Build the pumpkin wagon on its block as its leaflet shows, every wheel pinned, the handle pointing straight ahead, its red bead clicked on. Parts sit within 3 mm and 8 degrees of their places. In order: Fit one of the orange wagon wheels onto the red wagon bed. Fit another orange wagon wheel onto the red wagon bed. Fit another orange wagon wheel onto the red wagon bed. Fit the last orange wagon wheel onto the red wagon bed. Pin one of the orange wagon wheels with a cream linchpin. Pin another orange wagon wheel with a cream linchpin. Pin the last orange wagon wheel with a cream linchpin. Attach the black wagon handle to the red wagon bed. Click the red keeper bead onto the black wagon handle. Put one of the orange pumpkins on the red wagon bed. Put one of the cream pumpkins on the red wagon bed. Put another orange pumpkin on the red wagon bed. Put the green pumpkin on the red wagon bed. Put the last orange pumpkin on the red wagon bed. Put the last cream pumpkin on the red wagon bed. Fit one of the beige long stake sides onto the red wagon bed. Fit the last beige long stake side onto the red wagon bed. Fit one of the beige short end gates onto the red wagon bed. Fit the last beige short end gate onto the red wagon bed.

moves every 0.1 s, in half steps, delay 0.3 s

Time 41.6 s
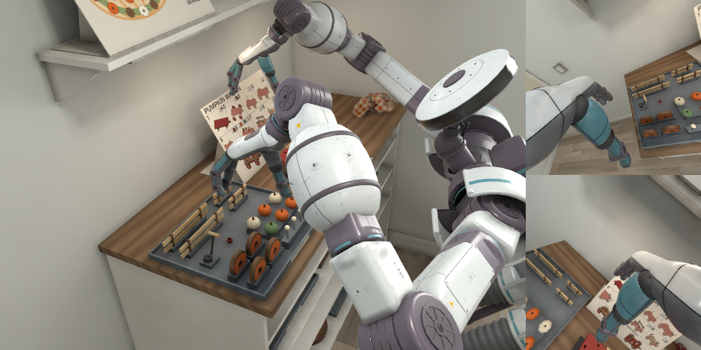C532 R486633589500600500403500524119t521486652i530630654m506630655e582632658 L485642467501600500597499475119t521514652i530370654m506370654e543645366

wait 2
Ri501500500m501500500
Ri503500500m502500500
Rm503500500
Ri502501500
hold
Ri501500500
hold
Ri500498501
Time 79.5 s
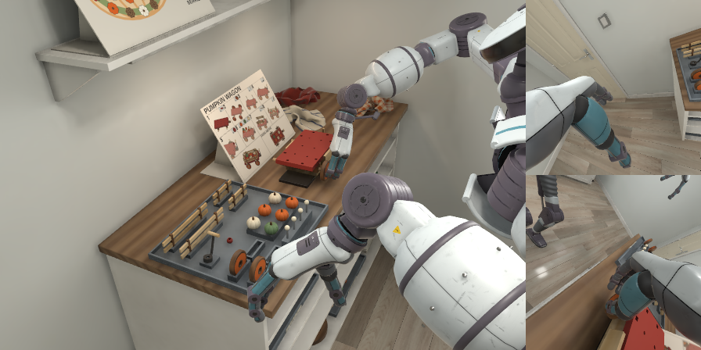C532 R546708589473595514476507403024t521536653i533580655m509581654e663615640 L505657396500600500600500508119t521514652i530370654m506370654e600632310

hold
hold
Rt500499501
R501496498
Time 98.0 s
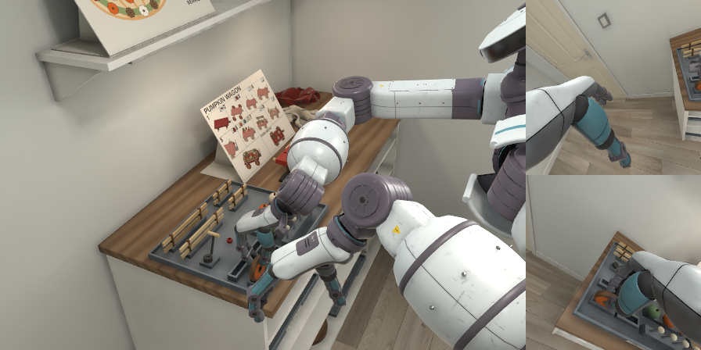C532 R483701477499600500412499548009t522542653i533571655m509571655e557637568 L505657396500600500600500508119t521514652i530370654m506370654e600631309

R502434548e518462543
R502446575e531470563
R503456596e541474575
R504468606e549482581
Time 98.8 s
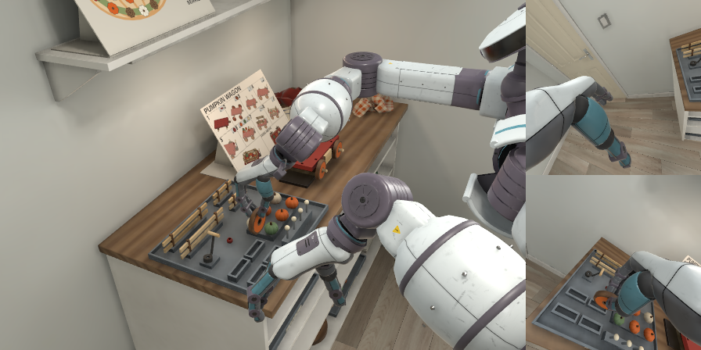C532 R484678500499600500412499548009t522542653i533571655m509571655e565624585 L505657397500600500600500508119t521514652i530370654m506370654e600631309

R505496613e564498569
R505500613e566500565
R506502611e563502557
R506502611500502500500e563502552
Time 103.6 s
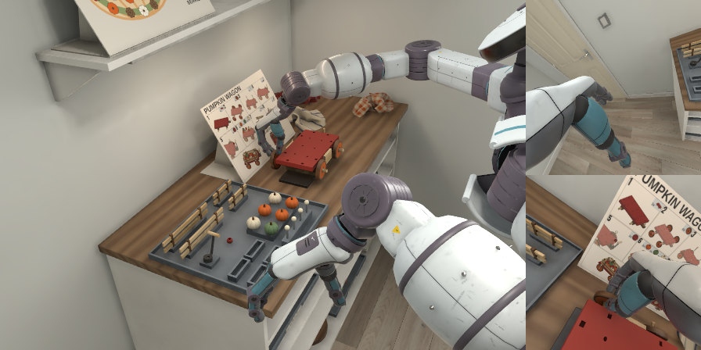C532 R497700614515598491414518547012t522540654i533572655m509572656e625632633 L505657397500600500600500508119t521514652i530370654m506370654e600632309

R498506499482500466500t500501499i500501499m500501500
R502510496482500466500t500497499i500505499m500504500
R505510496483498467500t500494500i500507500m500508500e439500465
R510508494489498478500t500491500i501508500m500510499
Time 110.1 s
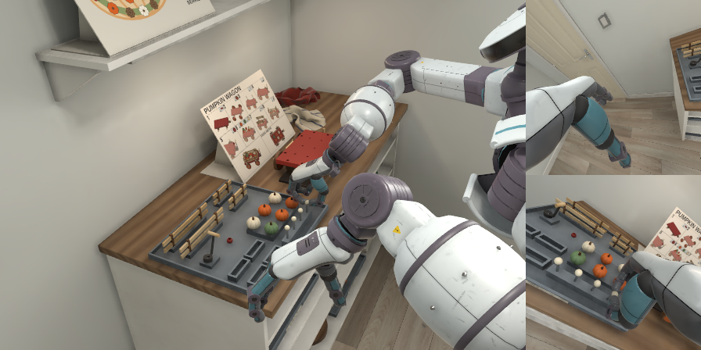C532 R521707541500600500412500548002t524540633i527571636m508554592e608638624 L505657396500600500600500508119t521514652i530370654m506370654e600631309

Rm500500496
Ri501495498m500500496
R500488500m500500496
R500468500
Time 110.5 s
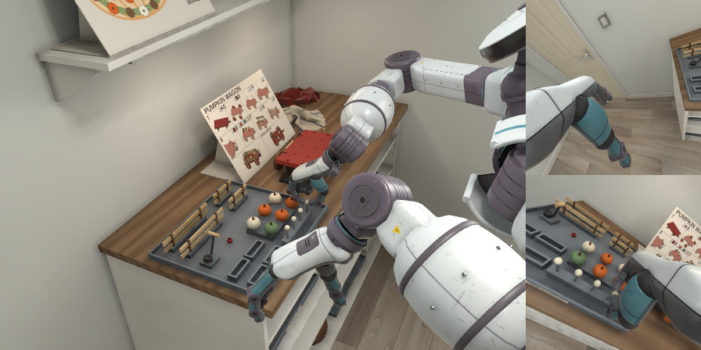C532 R521707541500600500412500548000t524541633i527570635m508554587e608638624 L505657396500600500600500508119t521514652i530370654m506370654e600631309

R500446500m500500496
R501434503e500460504
R501436516500502500500e511458510
R498446535500504500500i501494498m500502498e525464517
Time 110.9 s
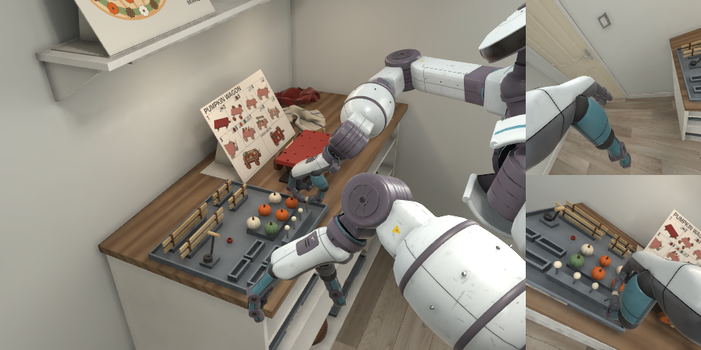C532 R520703541500600500412500548000t524542633i527570635m509554582e608637624 L505657397500600500600500508119t521514652i530370654m506370654e600631309

R497462563499512497500e536476521
R497472590499524497500e545482523
R497480606500532500500e549486523
R496484613502534501500e546490519
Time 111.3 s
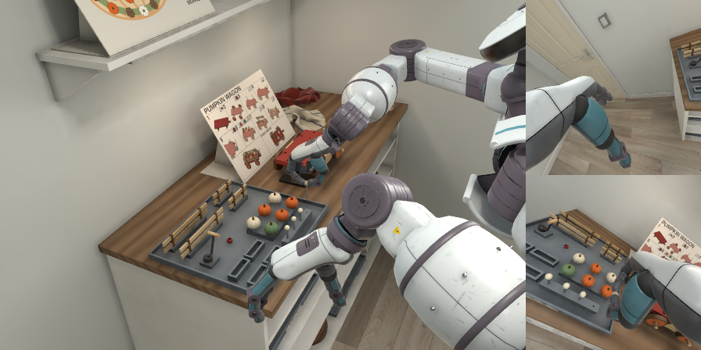C532 R520691545499600500413500550000t524542633i527570635m509555579e611629626 L505657396500600500600500508119t521514652i530370654m506370654e600631309

R496490613500534500500e545494518
R496492613501536498500e539494516
R496496613503536499500e532496512
R496496613502536501500e530496511
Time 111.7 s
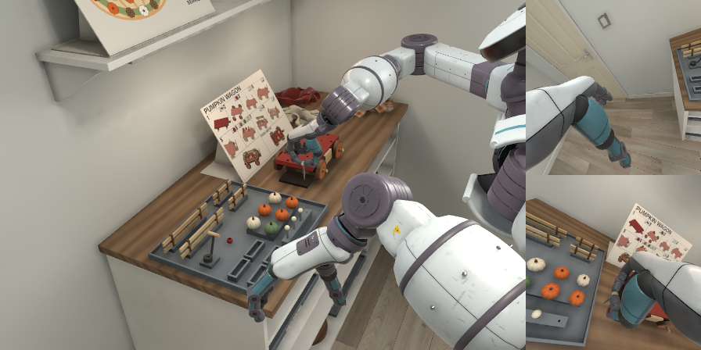C532 R520687568500600499427500568000t524542633i527569635m509556578e621626631 L505657397500600500600500508119t521514652i530370654m506370654e600631309

R496498613503536499500e525498508
R496496613503536499500e521498506
R496496613502534501500e516496504
R498502614500534500500e513500505
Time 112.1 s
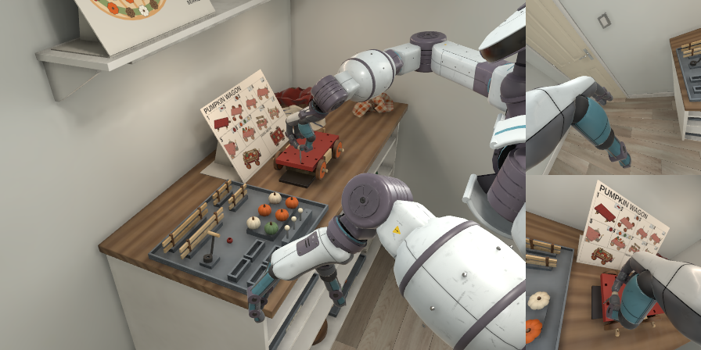C532 R519686591500600499447501585000t524542633i527569635m509556578e629625634 L505657396500600500600500508119t521514652i530370654m506370654e600631309

R496496613502536501500e505500503
R495496610503536499500
R495498610503534499500
R495498610503532499500e495498497
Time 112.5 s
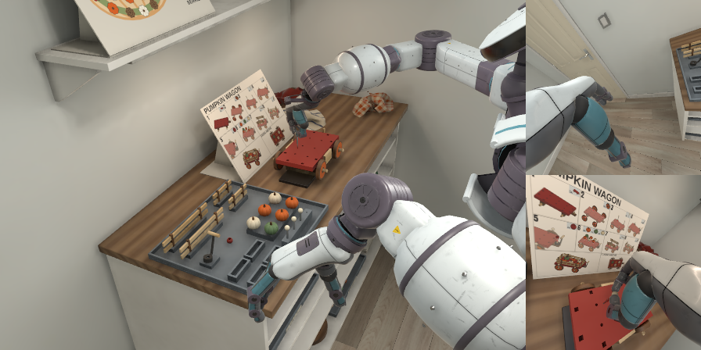C532 R518685615500600498470501595000t524542633i527569635m509556578e633625635 L505657396500600500600500508119t521514652i530370654m506370654e600631309

R496504599502524501500e496496498
R496506583502514501500e498498499
R501520555
R502530528
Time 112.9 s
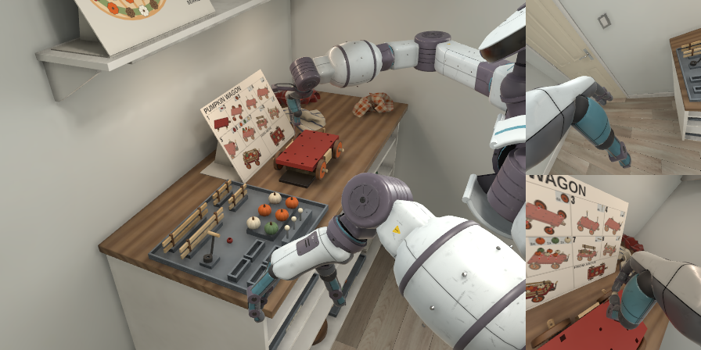C532 R517685639500600499494501600000t524542633i527569635m509556578e633625635 L505656396500600500600500508119t521514652i530370654m506370654e600632309

R503538508
R503538499
R502528496502500501500
Rt502505499i501495497
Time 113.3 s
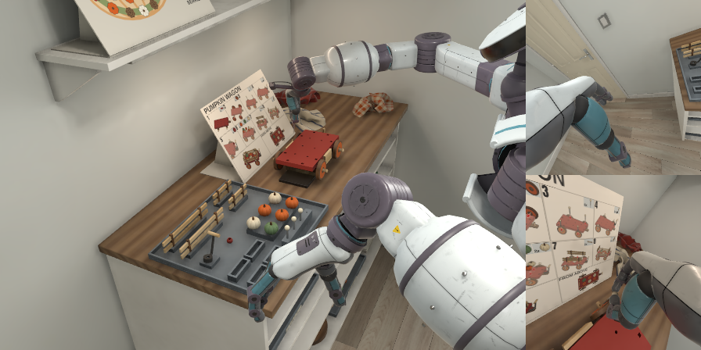C532 R517689649500600499498501600000t524542633i527569635m509556578e633626635 L505657397500600500600500508119t521514652i530370654m506370654e600631309

hold
hold
R500502500507500499500
R500504500514500498500
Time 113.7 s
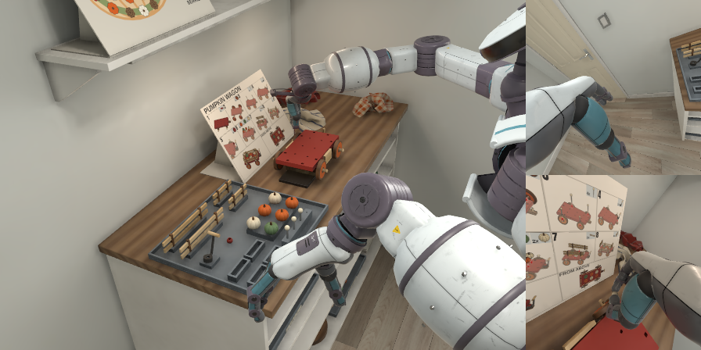C532 R517694649500600500498500600000t524542633i527569635m509556578e633629635 L505657397500600500600500508119t521514652i530370654m506370654e600631309

R499506497512500499500
hold
R500506500
R502510501e500496500
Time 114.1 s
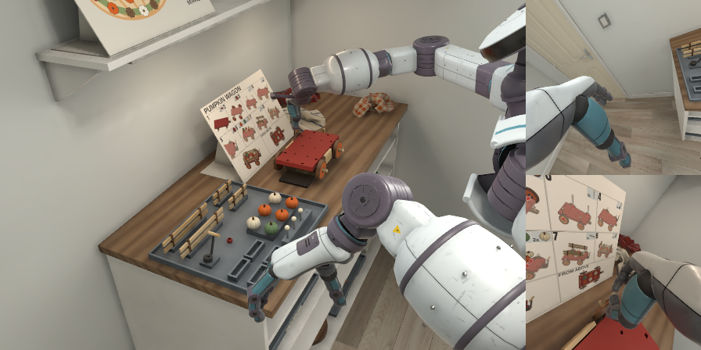C532 R517695649501600506498494600000t524542633i527569635m509556578e632629635 L505657396500600500600500508119t521514652i530370654m506370654e600631309

R500514500
R499514502
R502518501495500502500
R501516503491500504500
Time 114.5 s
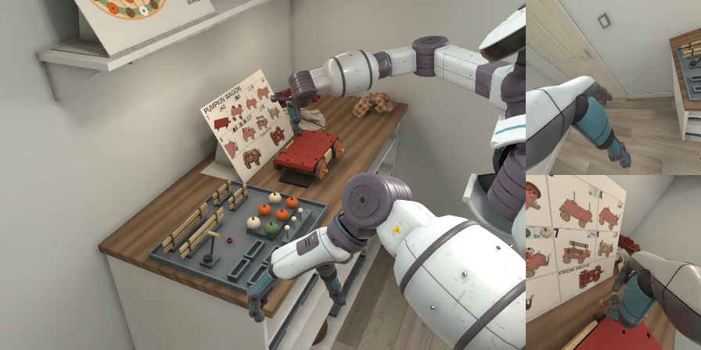C532 R518696649500600507498493600000t524542633i527569635m509556578e632630635 L505657397500600500600500508119t521514652i530370654m506370654e600631309

R501514503491500504500
R502510501493500505500
hold
hold
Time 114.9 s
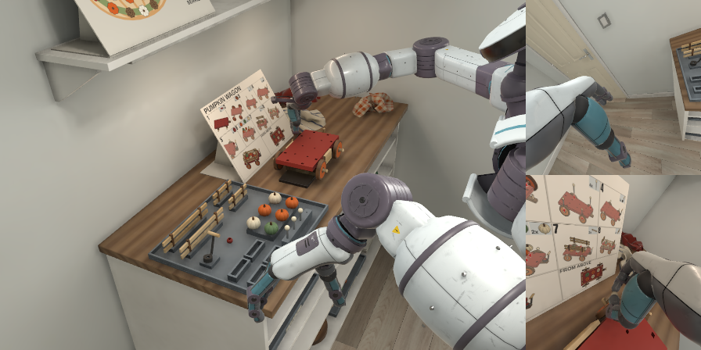C532 R517699649499600503498497600001t524542633i527569635m509556578e633631635 L505657396500600500600500508119t521514652i530370654m506370654e600631309

hold
hold
R500502500t501504499i501496498
Rt500501499i500499499
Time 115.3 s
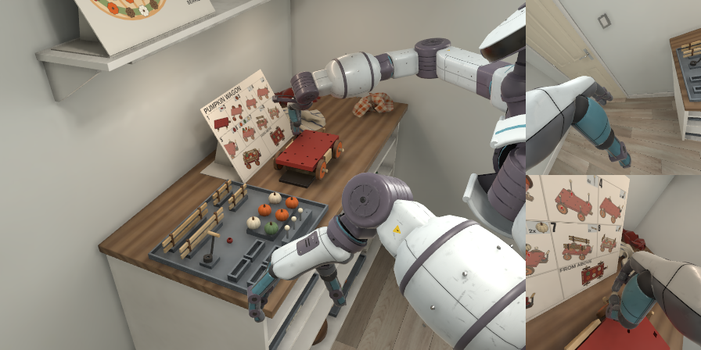C532 R517700649497600500498500600001t525542633i527569635m509556578e634632635 L505657396500600500600500508119t521514652i530370654m506370654e600631309

Rt500499500i500501500
hold
Rt500499500i500501500
Rt500499500i500501500
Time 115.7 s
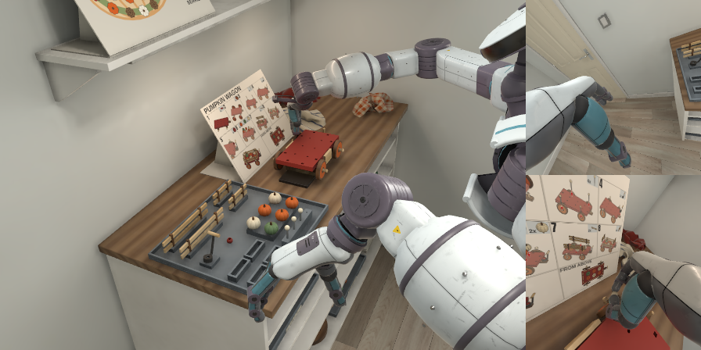C532 R517700649497600500498500600001t524541633i527570635m509556578e634632635 L505657396500600500600500508119t521514652i530370654m506370654e600631309

Rt500497500i499503500
R500498500t500492501i498509500m500499504
R500484500t500493500i499510500m500498508
R499470497t500501500i500502500m500498509
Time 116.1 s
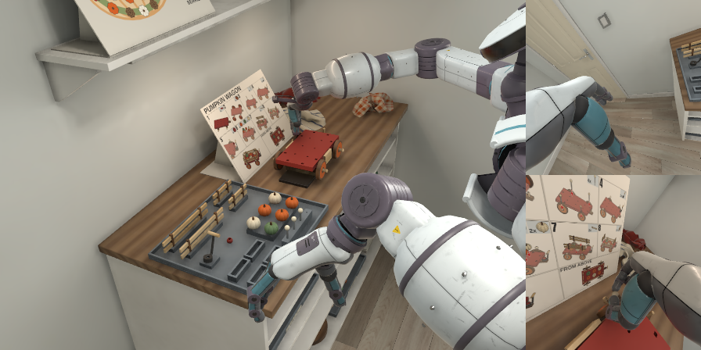C532 R517701649497600500498500600004t524540633i527572635m509556578e634632635 L505657396500600500600500508119t521514652i530370654m506370654e600631309

R499466484t500502500i500500499m500500508
R501474467t500503500i500499500m500501506
R499484441500492500500e496490500
R498492420498484499500m500500502e496490500
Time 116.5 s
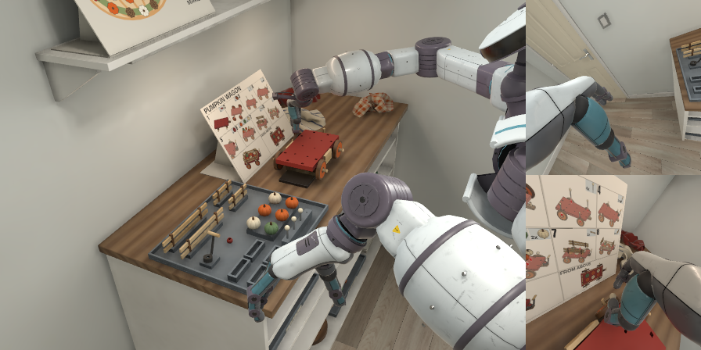C532 R517696648496600500498500600011t524535634i526579635m509554587e635631636 L505657397500600500600500508119t521514652i530370654m506370654e600631309

R498498402499478497500e494496499
R500500394499472497500m500500501e498502499
R499502392499468497500e492500498
R499500392498466499500e490498497
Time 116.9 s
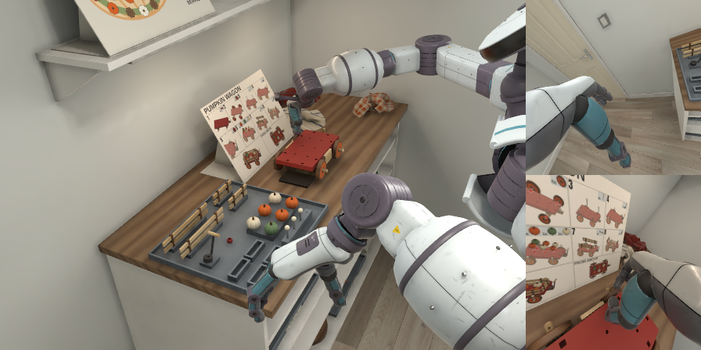C532 R517694635497600500490500600009t524537634i526579635m509554592e634629636 L505657396500600500600500508119t521514652i530370654m506370654e600631309

R497504391498468499500e487504495
R497502391498468499500e483504494
R497504391498468499500e477502493
R499504392498468499500e476498494
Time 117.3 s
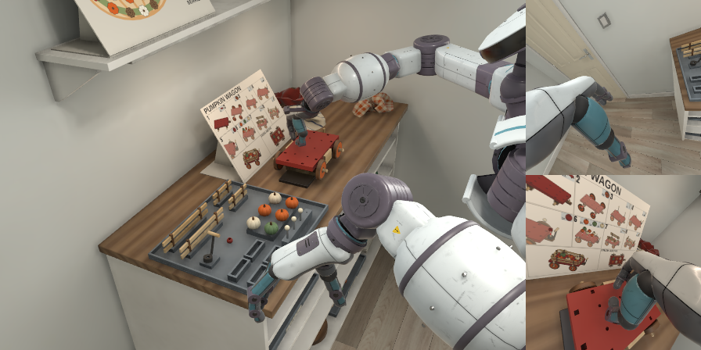C532 R518694612498600500468499595009t524537634i526579635m509554593e633629635 L505657396500600500600500508119t521514652i530370654m506370654e600632309

R500504390498466499500
R499504392499466497500
R497504391500468500500e461504484
R497504391500468500500e457502483
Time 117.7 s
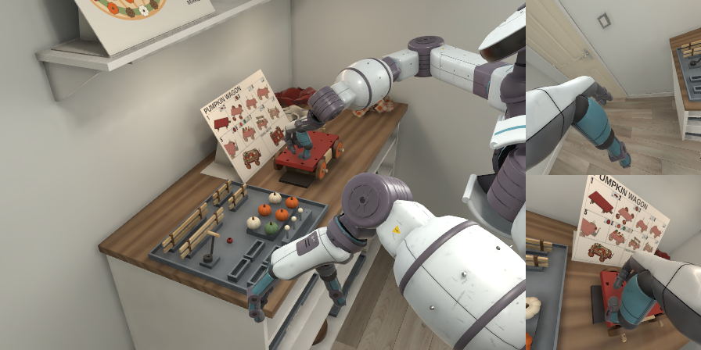C532 R517695589498600499447500585009t524537634i526579635m509554593e628629634 L505657396500600500600500508119t521514652i530370654m506370654e600631309

R500504390498468499500e456502480
R499506392498468499500e453506478
R499506392498468499500e448506474
R499508392498470499500e447508473
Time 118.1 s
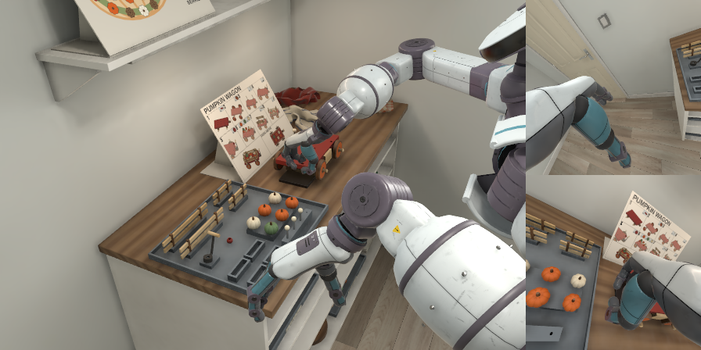C532 R517695566499600500428499570009t524537634i526579635m509554593e620630631 L505657396500600500600500508119t521514652i530370654m506370654e600631309

R498506402500476500500e446506470
R500512417500484500500e450510470
R501514437
R500512460
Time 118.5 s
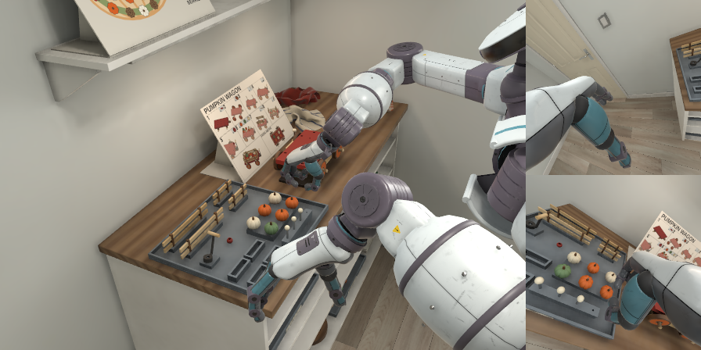C532 R517697544500600500415500552009t524537634i526579635m509554593e609631625 L505657397500600500600500508119t521514652i530370654m506370654e600631309

R501510480
hold
hold
hold
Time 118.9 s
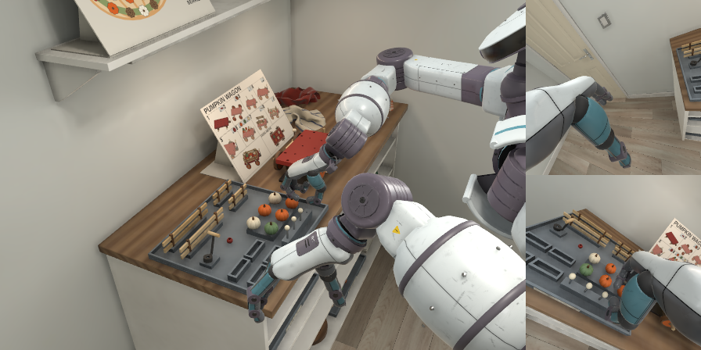C532 R517699532500600500412500548009t524537634i526579635m509554593e600633620 L505657396500600500600500508119t521514652i530370654m506370654e600631309

R490516497
R483532494498498499500t500501500i500498500
R487542495t500505500i500495500
R494536499500500500500i501495500e497514496
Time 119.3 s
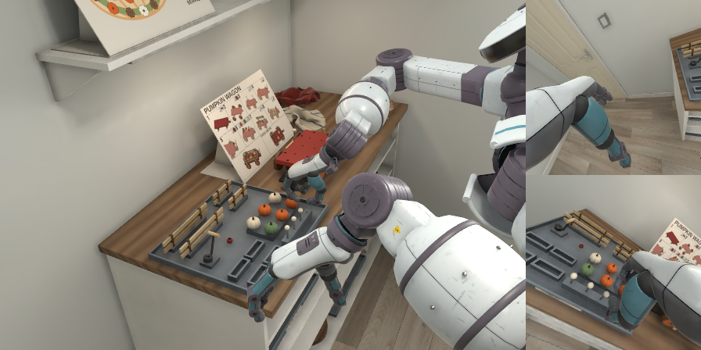C532 R517700532500600500412500548009t524537634i526579635m509554593e599634619 L505657397500600500600500508119t521514652i530370654m506370654e600631309

R500522500i501495500
Rt500503500i501495500
Rt500498499i500499499
Rt500500498i500498498m500500499
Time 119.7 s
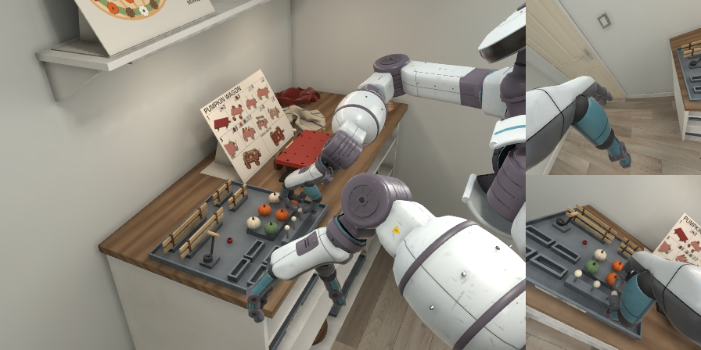C532 R515707531501600499412501547003t524541634i527574636m509554593e598638618 L505657397500600500600500508119t521514652i530370654m506370654e600631309

R500502500t500503498i500497498m500499496
Rt501505498i501496498
Rm500500496
Rt501505499i501496499m500500496
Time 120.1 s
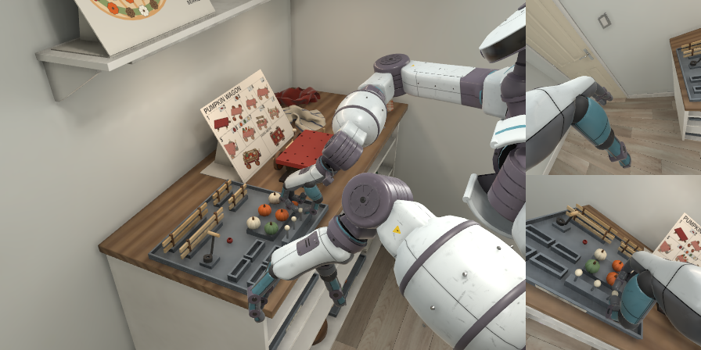C532 R515708531500600499412501548002t524541633i527572635m509554592e598638618 L505657396500600500600500508119t521514652i530370654m506370654e600631309

R500496500m500500496
R500482500m500500496
R500462500t500505498i500495498m500500496
R500446500m500500496
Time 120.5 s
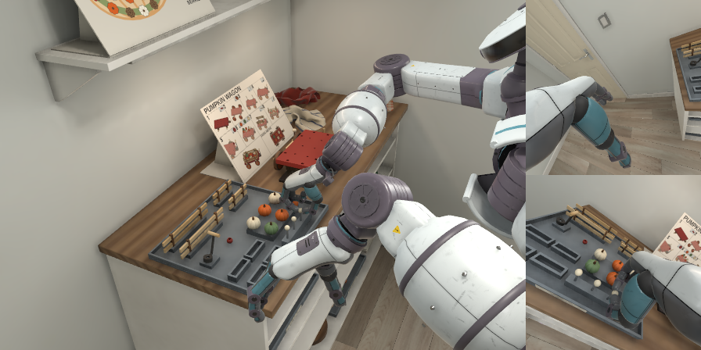C532 R515708531500600499412501548000t524542633i528571635m509554586e598638618 L505657396500600500600500508119t521514652i530370654m506370654e600631309

R500440504e502464505
R503450521500502500500m500501497e515464514
R507464544500506500500e529474522
R507476569500518500500e538484526
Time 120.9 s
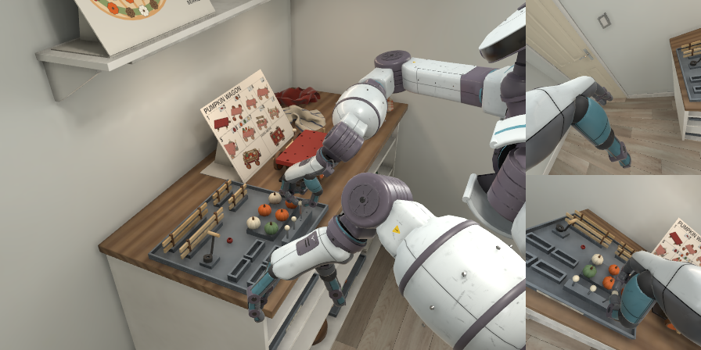C532 R515699531500600499412500548000t524542633i527571635m509554581e598635618 L505657396500600500600500508119t521514652i530370654m506370654e600631309

R503480587500530500500e539488524
R498482596500536500500e538490522
R493486597501538498500e533492519
R490488598501540498500e525494513
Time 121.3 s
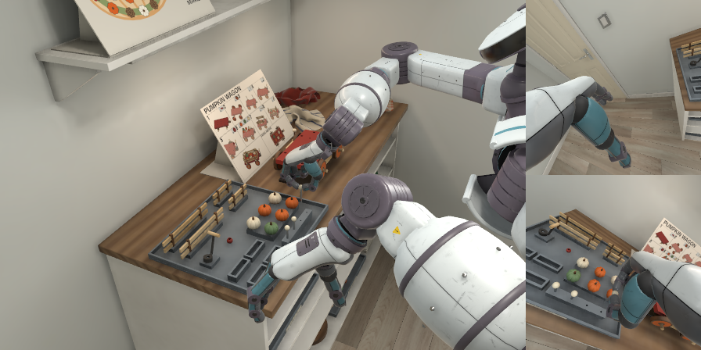C532 R516692541500600499417500555000t524543633i527571635m509555579e603630622 L505657396500600500600500507119t521514652i530370654m506370654e600632309

R484488597501540498500e518494509
R481488598500540500500e516492508
R480490597500540500500e511494505
R475490597503540499500e502496501
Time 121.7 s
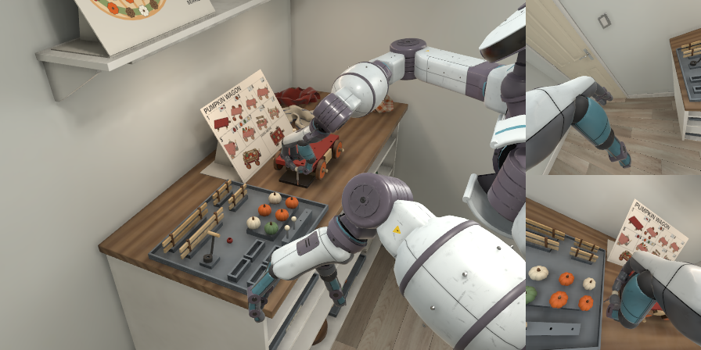C532 R515689562500600499435501576000t524543633i527571635m509555579e611628626 L505657396500600500600500508119t521514652i530370654m506370654e600631309

R473492596503540499500e496496498
R471492595503538499500e491496495
R470492595502538501500e489498495
R466494593502538501500e482498491
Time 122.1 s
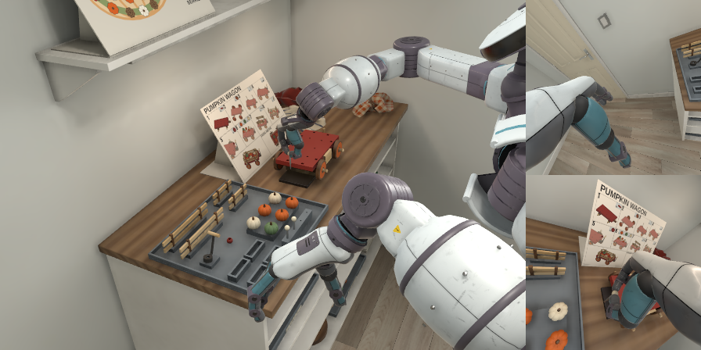C532 R510687582500600498460501592000t524543633i527571635m509555579e613627628 L505656396500600500600500508119t521514652i530370654m506370654e600631309

R465496590502536501500e477500488
R468500580502528501500e480500490
R473506567502516501500
R482520540
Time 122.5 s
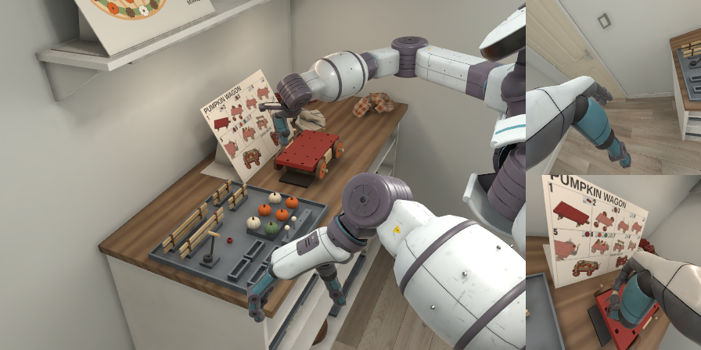C532 R503685602500600498487502599000t524543633i527571635m509555579e612626627 L505657396500600500600500508119t521514652i530370654m506370654e600631309

R493534519
R501540503502500501500
R504538497
R502524496502500501500
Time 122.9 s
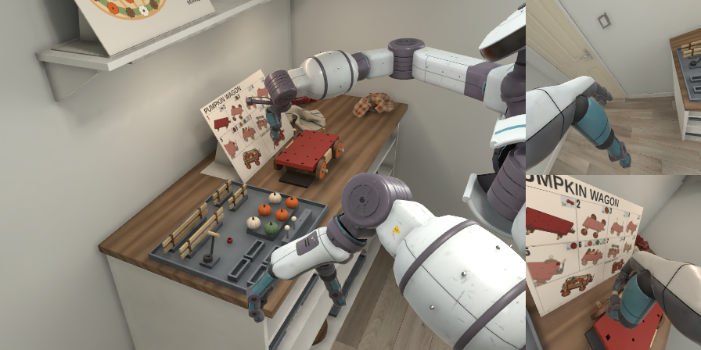C532 R498688614500600498497502600000t524543633i527571635m509555579e609627625 L505657397500600500600500508119t521514652i530370654m506370654e600631309

hold
hold
hold
R501504498504500500500
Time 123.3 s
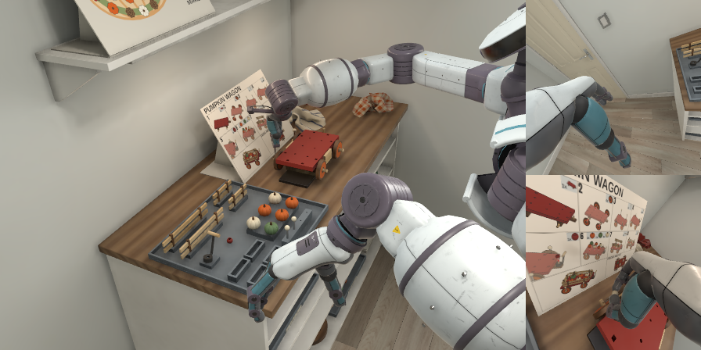C532 R499694614499600499497501600000t524543633i527571635m509555579e609631625 L505657397500600500600500508119t521514652i530370654m506370654e600631309

R504508497507500499500
R504510497
R500508500
R500508500502500501500e500496500
R500508500
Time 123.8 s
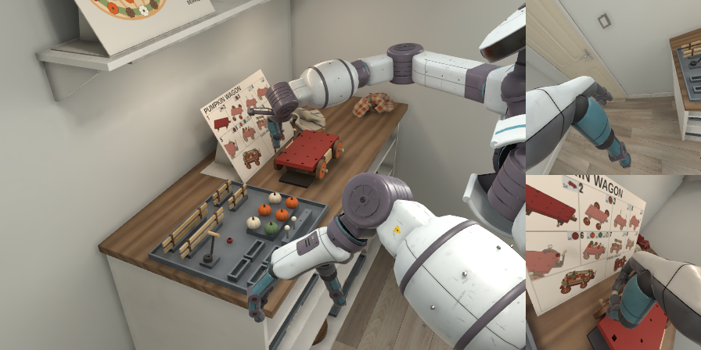C532 R499695614499600502497498600000t524543633i527571635m509555579e608631625 L505657396500600500600500508119t521514652i530370654m506370654e600631309

R500512500
R500516500
R502518501495500502500
R501516503491500504500
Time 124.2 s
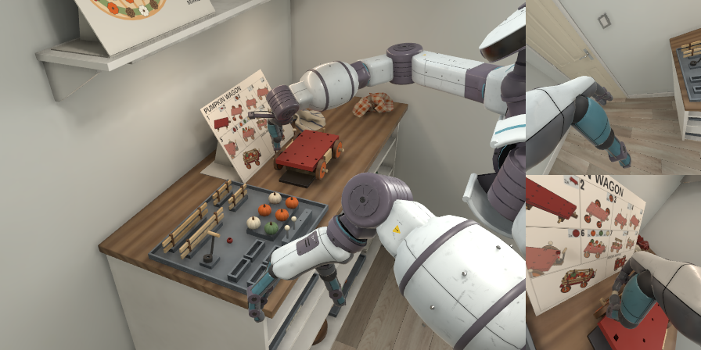C532 R499696614499600503497497600000t524543633i527571635m509555579e608631625 L505657396500600500600500508119t521514652i530370654m506370654e600631309

R501512503491500504500
R501508503493500505500
hold
R500502500
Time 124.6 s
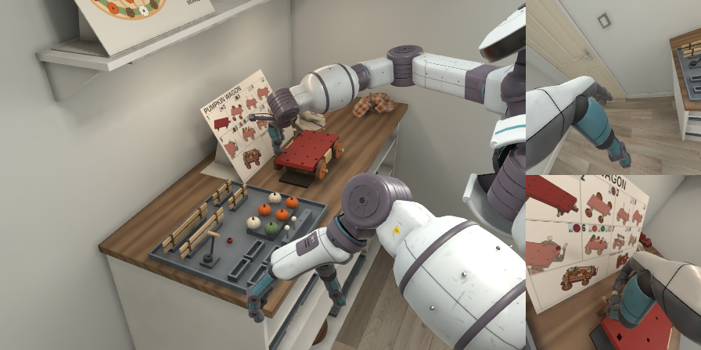C532 R499700614498600500497500600000t524543633i527571635m509555579e609634625 L505657396500600500600500508119t521514652i530370654m506370654e600631309

hold
hold
Rt501504499i500496499m500501500
Rt500501500i500499500m500501500
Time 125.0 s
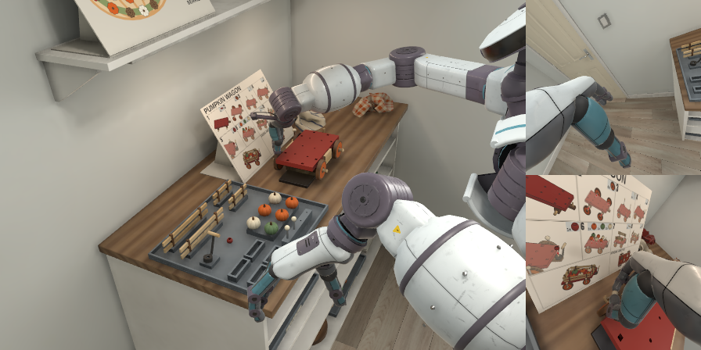C532 R499701614496600497497503600000t524543633i527571635m509555579e611635626 L505657396500600500600500508119t521514652i530370654m506370654e600631309

R500502500t500499500i500501500m500499500
Rm500499500
Rt500499500
Rt500499500i500501500
R500502500t500497500i499503500
R500498500t501493500i499509500m500500504
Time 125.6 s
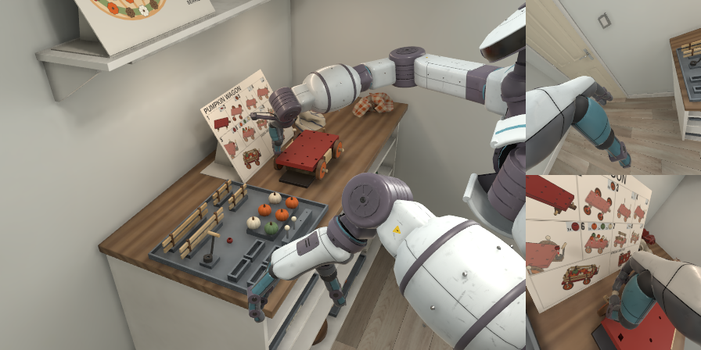C532 R499701614496600497497503600002t524541633i527572635m509555579e611635626 L505657396500600500600500508119t521514652i530370654m506370654e600631309

R500484500m500500507
R501468498t501500500i500501500m500499509
R501464485t500502500i500499500m500500508
R504470466500496500500m500500506e494482499
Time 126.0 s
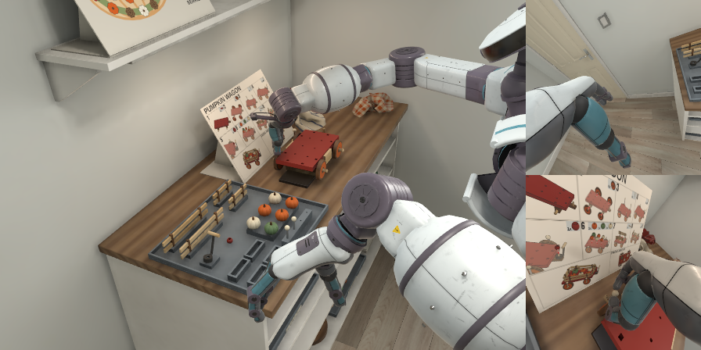C532 R499701614496600497497503600010t524536633i526579635m509554581e611635626 L505657396500600500600500508119t521514652i530370654m506370654e600631309

R506480445501486498500e496484500
R509488430501476498500m500500502e499488502
R509494421499468497500
R510496420498464499500
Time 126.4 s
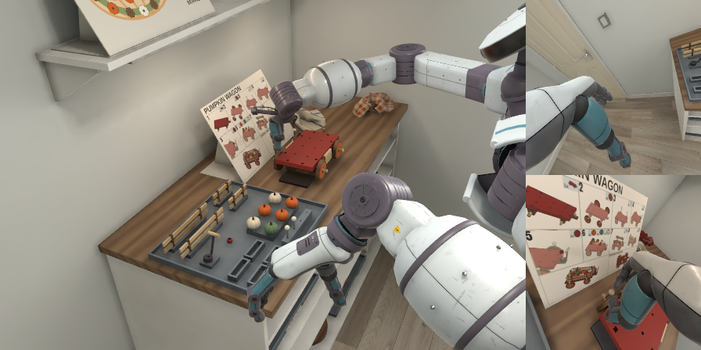C532 R500694609495600497495503600009t524537633i526579635m509554591e611632626 L505657397500600500600500508119t521514652i530370654m506370654e600631309

R510498420500462500500
R511500418501462498500e500496500
R511500418501462498500e496492498
R510500420500462500500e496494498
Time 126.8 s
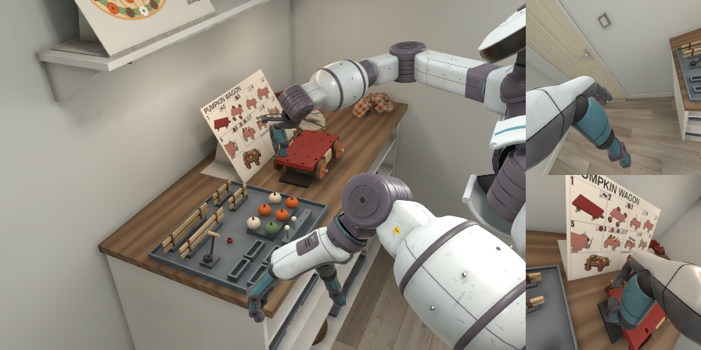C532 R502693593497600497472502596009t524537633i526579635m509554592e611631627 L505657396500600500600500508119t521514652i530370654m506370654e600632309

R510504420500462500500e496500498
R510502420498462499500e493500496
R510504420498462499500e493498496
R511504418500462500500
